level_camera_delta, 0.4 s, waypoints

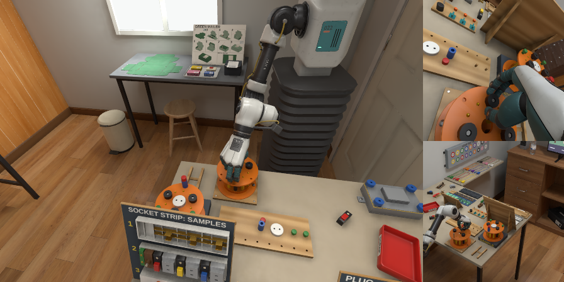R 68 576 490, 1 100 1, -49 1 -87, 22, tips 13 30 123, 25 65 125, 6 69 125, -10 43 56, -22 42 51. Base. Camera 685, -2 65 76, 100 4 0

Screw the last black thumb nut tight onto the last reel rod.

R499498500500500500513t501493501i499507501m501503500r500497507l501497506 B500500500
